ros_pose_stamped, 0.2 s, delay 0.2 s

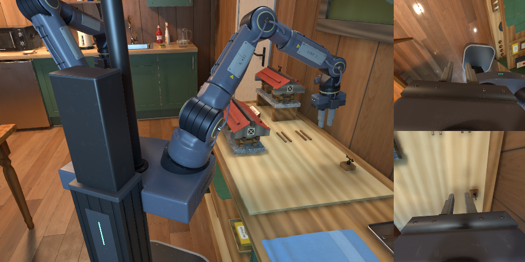R 409 -582 181, 6 -9 -99, 50 -86 11, 25. L 316 327 283, 0 0 -100, 0 -100 0, 29. Base. Camera -627 -457 610, 83 33 -44, 36 -93 -1
right_pose: {position: {x: 0.4087, y: -0.5819, z: 0.1810}, orientation: {x: 0.964, y: 0.260, z: 0.016, w: 0.052}}
right_gripper: {position: 0.0251}
left_pose: {position: {x: 0.3161, y: 0.3267, z: 0.2834}, orientation: {x: 1.000, y: -0.001, z: 0.001, w: 0.000}}
left_gripper: {position: 0.0290}
base: {forward: 0.0000, left: 0.0000, turn_left: 0.000}

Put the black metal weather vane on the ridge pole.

right_pose: {position: {x: 0.3934, y: -0.6735, z: 0.1579}, orientation: {x: 0.966, y: 0.258, z: 0.002, w: 0.010}}
left_pose: {position: {x: 0.3164, y: 0.3264, z: 0.2831}, orientation: {x: 1.000, y: -0.001, z: 0.001, w: 0.000}}
base: {forward: -0.0001, left: 0.0001, turn_left: -0.001}
